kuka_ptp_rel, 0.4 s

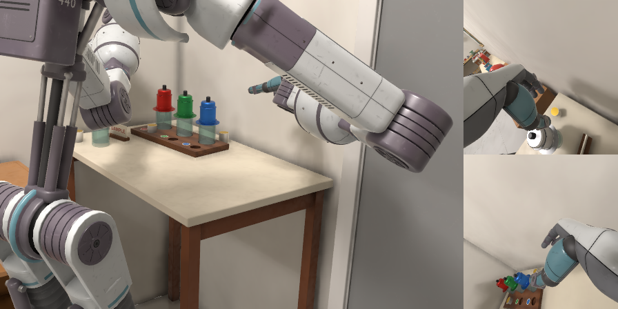R joints 46 52 -59 117 -9 -26 148, 675 -59 259, 33 91 -25, 94 -35 0, 50, tips 21 10 153, 21 106 155, 9 54 93. L joints 51 2 32 87 -62 -115 74, 613 585 188, 1 0 -100, 66 -75 0, 59, tips 21 -18 154, 34 -98 155, 9 -98 154. Torso joints 542. Base. Camera -803 -813 581, 82 48 -30, 51 -86 4

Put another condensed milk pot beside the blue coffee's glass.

R: PTP_REL {A1 -0.05, A2 0.02, A3 0.03, A4 -0.07, A5 -0.01, A6 0.10, A7 0.05}
R: GRIP(50.2)
L: PTP_REL {A1 2.68, A2 -1.80, A3 8.64, A4 -6.72, A5 -4.99, A6 0.75, A7 13.15}
L: GRIP(59.9)
